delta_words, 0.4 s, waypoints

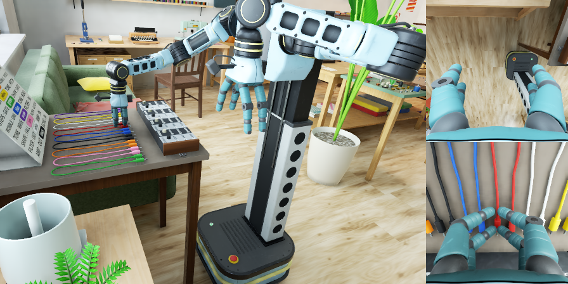R -355 500 1088, -2 100 -2, -41 1 91, 3, tips 19 -11 129, 19 9 128, -19 8 128, -19 -8 128. L 80 234 598, 0 100 0, -43 0 90, 112, tips 19 66 131, 19 -66 131, -19 -66 131, -19 66 131. Base. Camera 525, 4 46 89, 100 -8 0

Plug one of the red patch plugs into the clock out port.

R down 1 tipaway 0 open 9t500496502i500506503m500507504r500493503 L right 0 B500500500
